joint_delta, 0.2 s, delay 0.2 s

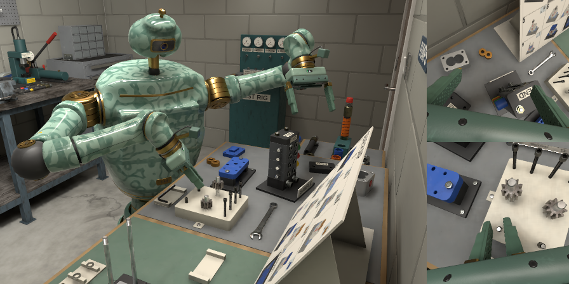R joints 96 34 -78 126 97 -80 -132, 450 1 59, 21 53 -82, 93 -38 0, 19. L joints 141 74 -94 114 -115 100 -2, 520 341 244, 56 -14 -82, -23 -97 1, 110. Torso joints 205. Base. Camera 1229 -371 506, -82 44 -35, 48 88 0

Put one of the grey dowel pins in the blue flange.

R487502495501483505496500 B500500500
